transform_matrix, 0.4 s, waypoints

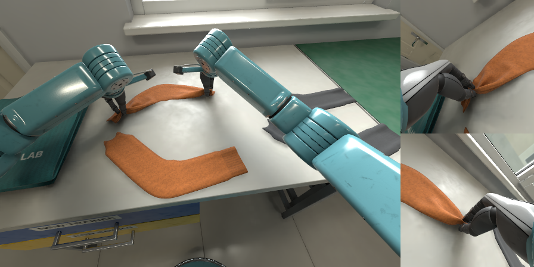R 702 -24 823, 4 0 -100, 99 -10 4, 0, tips 15 34 125, 19 49 125, 4 49 125. L 604 254 824, 3 4 -100, -68 -74 -5, 0, tips 15 -36 125, 22 -50 125, 4 -49 125. Base. Head 0 52. Camera 218 0 1192, 62 0 -79, 0 -100 0
right matrix: 0.102 0.994 0.041 0.702 0.995 -0.102 -0.005 -0.024 0.000 0.042 -0.999 0.823; gripper: 0.000; thumb: 0.015 0.034 0.125; index: 0.019 0.049 0.125; middle: 0.004 0.049 0.125
left matrix: 0.737 -0.675 0.028 0.604 -0.676 -0.736 0.040 0.254 -0.007 -0.049 -0.999 0.824; gripper: 0.000; thumb: 0.015 -0.036 0.125; index: 0.022 -0.050 0.125; middle: 0.004 -0.049 0.125
base: 0.000 0.000 0.000
head: 0.002 0.907

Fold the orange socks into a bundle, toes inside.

right matrix: 0.101 0.994 0.042 0.702 0.995 -0.101 -0.004 -0.024 0.001 0.042 -0.999 0.852; thumb: 0.017 0.055 0.118; index: 0.019 0.036 0.120; middle: 0.004 0.044 0.123
left matrix: 0.737 -0.675 0.029 0.604 -0.676 -0.736 0.041 0.255 -0.006 -0.049 -0.999 0.852; thumb: 0.017 -0.058 0.118; index: 0.019 -0.036 0.120; middle: 0.004 -0.042 0.122
